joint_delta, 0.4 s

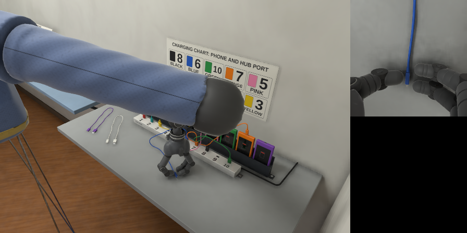R joints 72 55 -104 107 -71 -17 162, 586 -383 859, -10 -6 -99, 93 -36 -7, 15, tips 0 -20 158, 15 18 160, -15 18 160. Torso joints 913. Base. Camera 35 -951 1661, 58 61 -54, 73 -69 1

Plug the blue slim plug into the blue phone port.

R496499501497503498497501t500500500i500500499m500500500 B500500500
